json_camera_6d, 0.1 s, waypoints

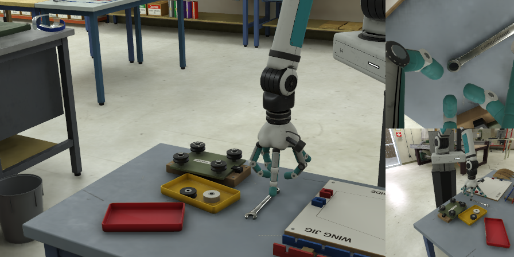R 214 121 1509, 4 94 35, -86 -15 50, 34, tips 0 -25 132, 110 -35 132, 15 20 132, -14 20 132, -111 -36 131. Base. Camera 690, -4 -94 -35
{"arm": {"position": [0.214, 0.121, 1.509], "rotation": [-0.517, 0.316, -0.795, -0.855, -0.150, 0.496], "gripper": 0.034, "thumb": [0.000, -0.025, 0.132], "index": [0.110, -0.035, 0.132], "middle": [0.015, 0.020, 0.132], "ring": [-0.014, 0.020, 0.132], "little": [-0.111, -0.036, 0.131]}, "base": [0.000, 0.000, 0.000]}

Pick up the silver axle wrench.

{"arm": {"position": [0.214, 0.122, 1.509], "rotation": [-0.518, 0.317, -0.795, -0.855, -0.154, 0.495], "gripper": 0.034, "thumb": [0.000, -0.025, 0.132], "index": [0.112, -0.037, 0.129], "middle": [0.015, 0.020, 0.132], "ring": [-0.014, 0.021, 0.132], "little": [-0.113, -0.037, 0.129]}, "base": [0.000, 0.000, 0.000]}
